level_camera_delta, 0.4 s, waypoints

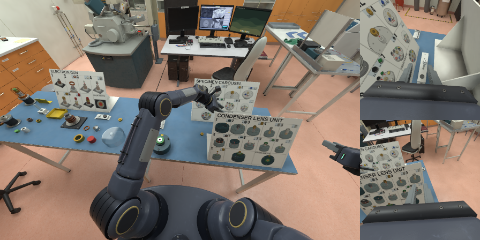R 536 396 212, 23 57 79, 96 0 -28, 18. L 265 561 544, 80 60 -1, -1 0 -100, 40. Base. Camera 729, 0 77 64, 100 0 0

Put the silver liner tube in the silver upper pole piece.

R500500500 L559527475500512500500
